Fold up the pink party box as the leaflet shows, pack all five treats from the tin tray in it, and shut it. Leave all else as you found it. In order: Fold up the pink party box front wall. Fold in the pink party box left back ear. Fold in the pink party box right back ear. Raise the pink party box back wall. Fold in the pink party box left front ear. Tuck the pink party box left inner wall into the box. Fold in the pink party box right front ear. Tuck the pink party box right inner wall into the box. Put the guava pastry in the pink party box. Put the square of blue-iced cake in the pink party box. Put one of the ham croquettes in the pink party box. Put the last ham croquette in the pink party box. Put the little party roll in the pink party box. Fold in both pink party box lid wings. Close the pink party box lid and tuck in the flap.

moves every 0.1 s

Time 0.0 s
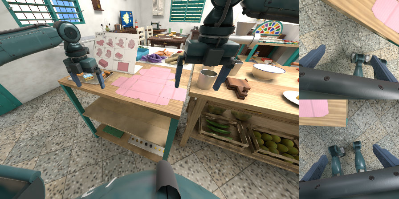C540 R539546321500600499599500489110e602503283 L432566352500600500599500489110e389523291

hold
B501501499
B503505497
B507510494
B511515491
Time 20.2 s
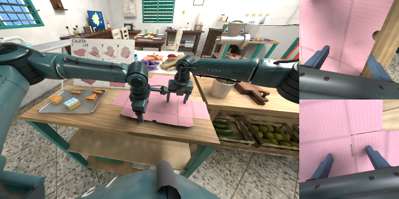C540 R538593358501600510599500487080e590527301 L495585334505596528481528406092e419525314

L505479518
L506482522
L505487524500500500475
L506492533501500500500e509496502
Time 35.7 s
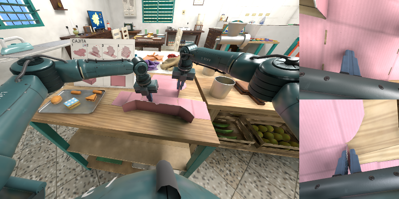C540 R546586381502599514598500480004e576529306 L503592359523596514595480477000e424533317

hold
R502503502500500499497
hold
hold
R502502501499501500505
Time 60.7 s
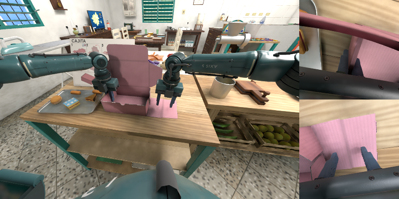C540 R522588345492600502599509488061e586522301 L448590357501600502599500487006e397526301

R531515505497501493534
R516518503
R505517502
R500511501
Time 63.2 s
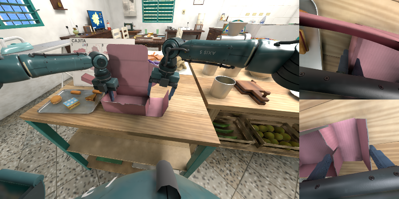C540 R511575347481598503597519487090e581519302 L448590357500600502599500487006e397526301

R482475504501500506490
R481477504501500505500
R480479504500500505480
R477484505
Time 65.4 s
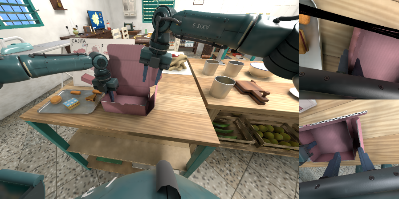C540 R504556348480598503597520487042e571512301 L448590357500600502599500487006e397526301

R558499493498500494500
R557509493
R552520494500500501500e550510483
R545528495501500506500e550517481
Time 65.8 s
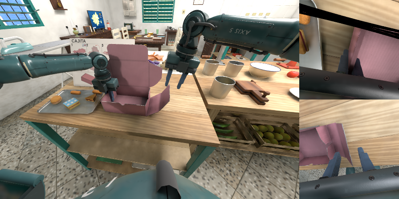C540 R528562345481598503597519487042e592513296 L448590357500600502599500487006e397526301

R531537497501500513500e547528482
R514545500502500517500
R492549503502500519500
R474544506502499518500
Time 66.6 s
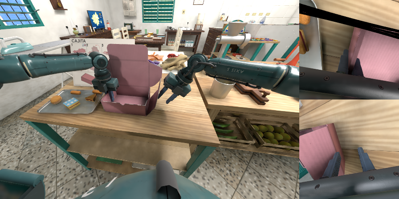C540 R515579346449586507585552488042e602531295 L448590357500600502599500487006e397526301

R467478506500500500500
R467484506
R467493506500500501500
R469501506500500500500
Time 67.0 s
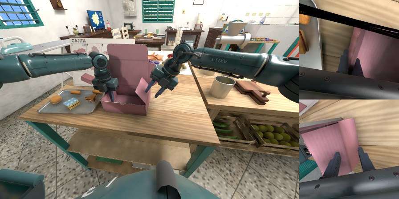C540 R501573348449585507585552488042e591527300 L448590357500600502599500487006e397526301

R481510505499500492500
R493516503497500483500
R498518502496500475500
R498516501496500471500
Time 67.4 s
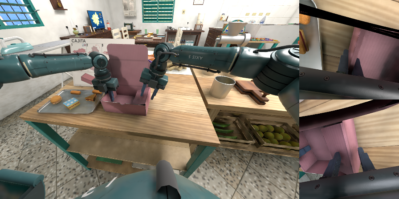C540 R497579349474597503596526487042e575523304 L448590357500600502599500487006e397526301

R498509501497500480500
R500504501
hold
hold
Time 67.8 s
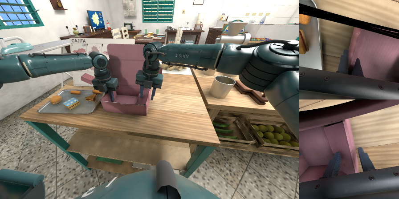C540 R497580349486599502598514487042e566521305 L448590357500600502599500487006e397526301

hold
R498509502499500492492
R498515503500501485482
R500517504512501487500e486488497
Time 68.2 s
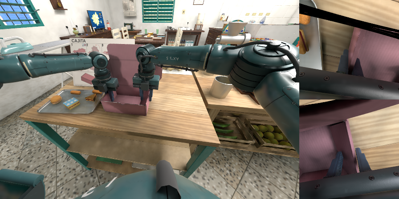C540 R497584349499600504599501487027e559521305 L448590357500600502599500487006e398526301

R505515506524501492500
R504513505524500496497
R500511505519500498500
R499510505516500498500
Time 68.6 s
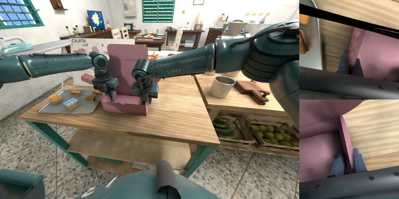C540 R498588351505593537599500486022e561514303 L448590357500600502599500487006e397526301

R499509504514500497478
R500505502509500498500
R500502502
R497502501
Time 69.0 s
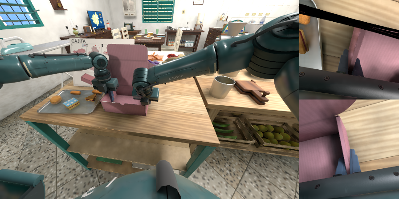C540 R499589351507588547599500486006e560512302 L448590357500600502599500487006e397526301

R498501501
R499500501
R500499501
hold
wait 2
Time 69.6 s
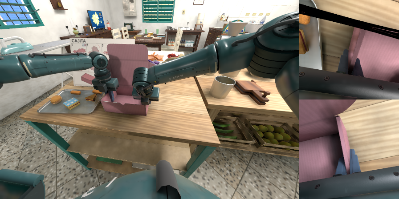C540 R500589351507588547599499486005e560511302 L448590357500600502599500487006e397526301

R500505501499500501507
R500510501
R500514501
R499519501
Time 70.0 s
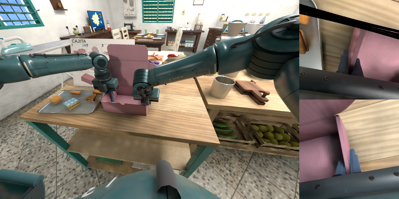C540 R500590352506588547599500486006e560512303 L448590357500600502599500487006e398526301

R499523500
R499524500
R499524500499499500507
hold
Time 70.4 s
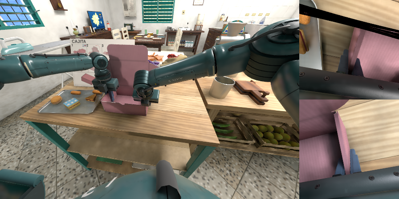C540 R499592352506589545599501486007e560514303 L448590357500600502599500487006e398526302

hold
hold
hold
hold
R499510502502499499513 L499508501498499500513
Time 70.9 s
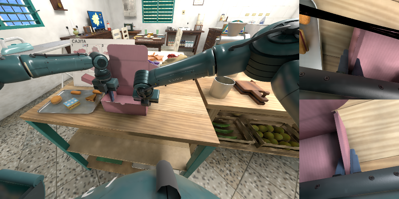C540 R499592351506589545599501486006e560514304 L448590357500600502599500487006e398526302

R499501502502499499518 L500501502498499500518
R500499503 L501495503
hold
hold
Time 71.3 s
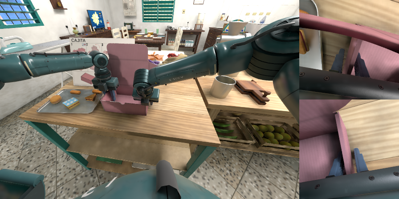C540 R499591351506589546599500487024e561513302 L448590356500600500599500488024e398526301

R500497501 L500497501
R500478500 L500478501
R500457499499501500516 L500457500500500500516e502481496
R501451497496500500500 L499448496e501476493
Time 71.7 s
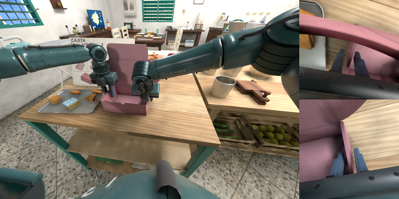C540 R499581351506589546599500487026e562508300 L448580357500600500599500488024e399522300

R502456494491500501500 L495450493500502500530
R502469490481500503500 L486460492502507498500
R503479485473500504505 L476472493505513497500
R510486482472500504500 L469495500507517496500
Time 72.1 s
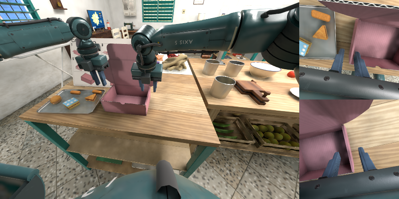C540 R500566347503598522599500487045e564507299 L442562353503600504597498477028e393517294

R520488482477500503500 L467513507508520496500
R535492484487500502500e530499495 L469522510509523495500
R548497485 L472522510511526494500
R554499485 L472525509512528494500
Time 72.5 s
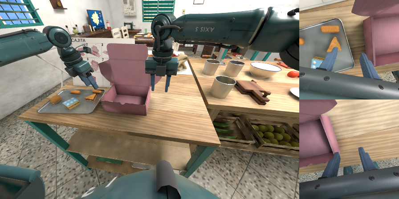C540 R515562339500600500599500487045e577507298 L429569357514598516584497445054e383526284

R553499486500499499500 L473526509512526494500
R554500486 L481517506508516496500
R553500486e545501475 L494505502503506499500
R554499486500499500500e543502472
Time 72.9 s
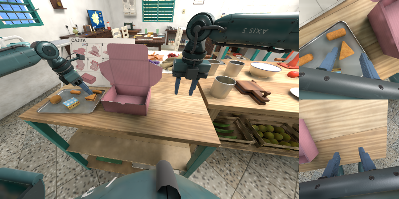C540 R538562333500600500599500488045e598508289 L421576359524594522567500426054e378532278

R554499486e540505471
R554500486e537508470
R550500486
R530500491
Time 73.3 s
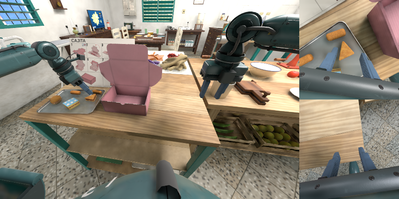C540 R561562328499600500599501489045e615511276 L421576359524595522567500426054e378532278

R510500497
L499501500
hold
hold
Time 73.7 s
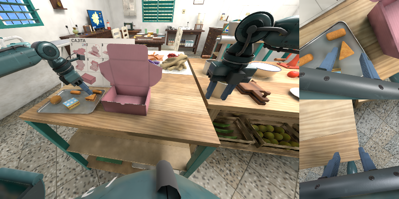C540 R564562327500600500599500489045e617512274 L421576359524595522567500426054e378532278

hold
R500499500 L500500499
L500498498
R500499499
hold
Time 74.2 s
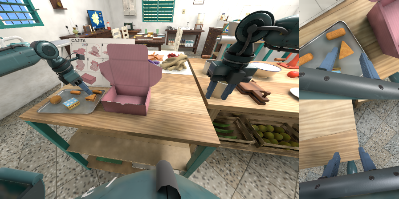C540 R564561326500600500599500489045e617512274 L421576359524595522567500426054e378532278

hold
hold
L500517502500497500500
L500533504500495500500e500505501
L499535503e500505501
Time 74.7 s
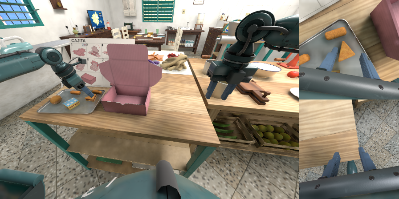C540 R564561326500600500599500489045e617512274 L421583359523595523570500429054e378533278

L500526501500499500500e500504501
L500514499
L500505500
R500500500
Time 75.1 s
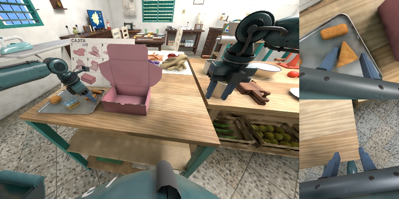C540 R564561326500600500599500489045e617512274 L421590360523595523571500429054e378534278

L500500500500500500497
L500499500500500500496
hold
L500500500
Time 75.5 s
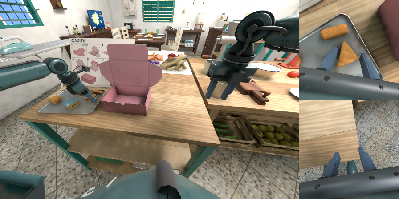C540 R564561326500600500599500489045e617512274 L421590360523595523571500429054e378534278

hold
hold
L500500500500500500497
hold
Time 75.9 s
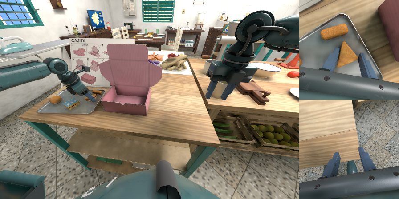C540 R564561327500600500599500489045e617512274 L421590360523595523571500429047e378534278

L500500500500500500497
hold
L500500500500500500497
hold
hold
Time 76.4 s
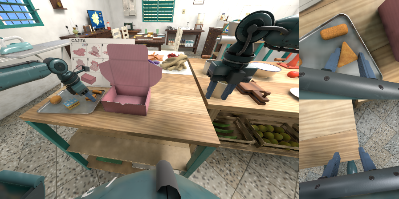C540 R564561326500600500599500489045e617512274 L421590360523595523571500429041e378534278

hold
L500500500500500500497
L500500500500500500496
L500497500500500500509
L500491500500500500497
L504471499500499500500
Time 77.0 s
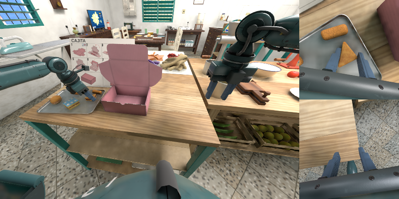C540 R564561326500600500599500489045e617512274 L421588360523595523571500429039e378534278

L511455497500497500500
L528458491500492500500
L543470487500487500500e508485509
L552479487500485500500e512482514
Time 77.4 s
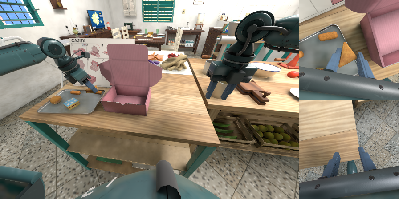C540 R564561326500600500599500489045e617512274 L432572356520595525578500438038e380529280

L555483489500485500500e518482521
L556489494500485500500e525481527
L557493500500484500500e532480531
L558497506500483499500e540480534
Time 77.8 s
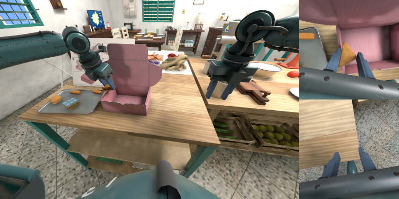C540 R564561326500600500599500489045e617511274 L457566354513595529591501458037e390520291

L558500510500481499500e547482535
L557503513500481499500e552486533
L553504514500483499500e552490528
L533503509500490500500
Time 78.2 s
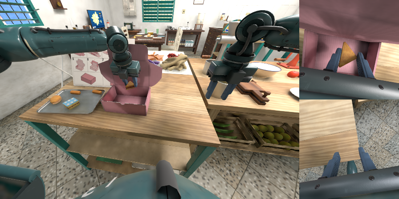C540 R564561326500600500599500489045e617512274 L481567359505595531599500484037e412514306

hold
L499500500
L499500500501500499500
hold
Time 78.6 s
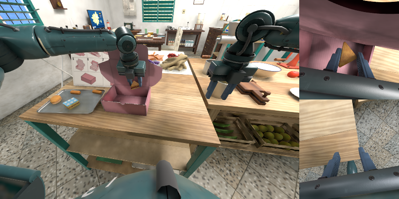C540 R564561326500600500599500489045e617511274 L484568360504595532599500487037e415513307

hold
hold
hold
L500519501
L500538501
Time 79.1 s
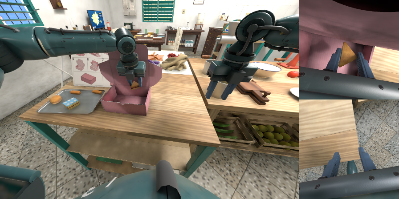C540 R564561327500600500599500489045e617512274 L484570360505594532599500486037e415515308

L500545501
L500540500e501514505
L500532499
L500521500
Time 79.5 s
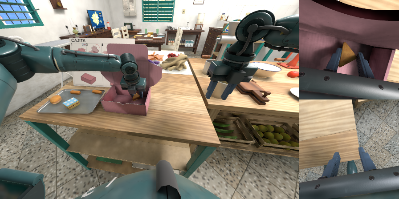C540 R564561326500600500599500489045e617512274 L484588360505595532599500487037e415521310

L500511500
hold
hold
L500500500
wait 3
L500500500500500500515
